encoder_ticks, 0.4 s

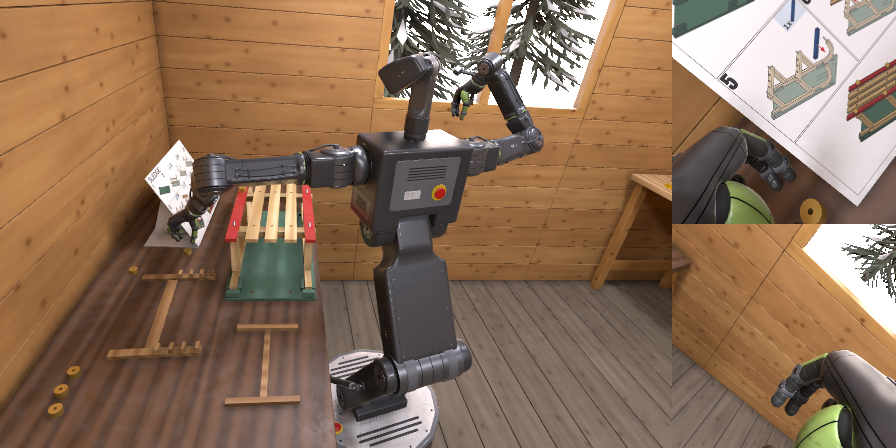R joints 84 77 -28 114 84 -115 38, 360 -402 479, 0 0 -100, 98 -18 0, 34, tips 15 22 125, 24 71 126, 6 72 126, -10 40 66, -22 39 60. L joints 84 87 -118 90 43 -44 88, 391 617 62, 1 0 -100, -60 -80 0, 36, tips 15 -21 124, 24 -72 126, 6 -72 125, -10 -40 66, -21 -39 59. Torso joints 456. Base. Camera -917 617 831, 80 -35 -48, -36 -93 7
3004,2919,1727,3341,3001,739,2478,34,15,22,125,24,71,126,6,72,126,-10,40,66,-22,39,60,3009,3041,700,3076,2532,1552,3051,36,15,-21,124,24,-72,126,6,-72,125,-10,-40,66,-21,-39,59,456,0,0,2048

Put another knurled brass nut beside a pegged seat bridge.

3004,2919,1727,3341,3001,739,2478,35,15,22,125,24,72,126,6,71,126,-10,40,66,-21,39,59,2964,3000,684,3043,2498,1580,3133,36,15,-21,124,24,-72,125,6,-72,125,-10,-40,66,-21,-39,59,456,0,0,2048
